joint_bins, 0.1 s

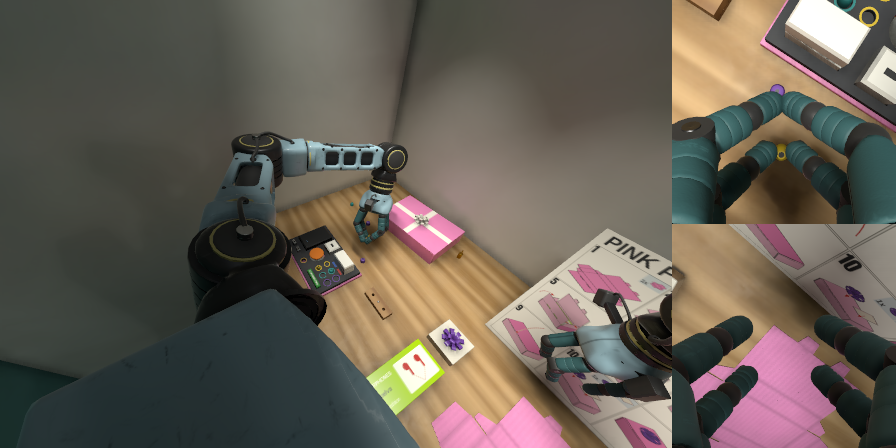R joints 82 24 -82 92 -97 94 -63, 478 -55 116, 0 0 -100, 65 -76 0, 36, tips 19 -26 131, 19 26 131, -19 26 131, -19 -26 131. L joints 72 76 -80 93 104 -99 -41, 380 385 80, -36 -23 -90, -52 85 -1, 0, tips 19 5 131, 19 -8 131, -19 -12 131, -19 9 132. Torso joints 642. Base. Head 60 46. Camera 95 71 563, 35 60 -72, 86 -51 0

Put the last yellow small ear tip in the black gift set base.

128 128 128 128 128 128 128 82 128 128 128 128 128 128 128 128 128 128 128 128 126 140 129 149 123 125 112 1 128 128 128 128 128 128 128 128 128 128 128 128 128 128 128 128 128 128
